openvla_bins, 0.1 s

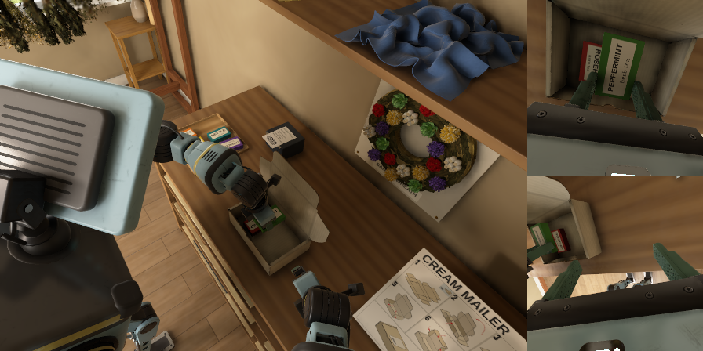R 111 286 767, -1 21 98, 51 84 -17, 110. L 0 134 956, 17 49 85, 56 67 -50, 54. Base. Camera 946, 3 -62 -78

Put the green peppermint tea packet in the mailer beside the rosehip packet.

128 128 128 128 128 128 255 135 138 130 128 127 126 111 128 128 128
